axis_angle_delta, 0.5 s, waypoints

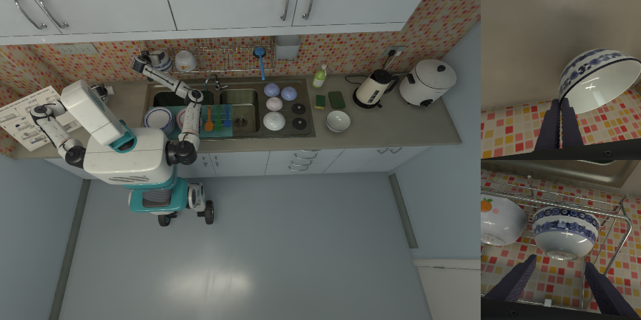R 698 -21 367, 84 -1 -54, 0 100 -2, 87. L 671 382 117, 65 29 -70, -25 96 16, 5. Base. Camera -401 -489 1350, 39 0 -92, -4 -100 -2

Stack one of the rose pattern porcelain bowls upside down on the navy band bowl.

right position: -11.7 3.1 0.3; rotation: 0.99 0.10 0.08 17.6
left position: -3.9 -5.7 11.1; rotation: -0.99 -0.13 0.07 30.4; gripper: 0.0
base: 0.0 0.0 0.0
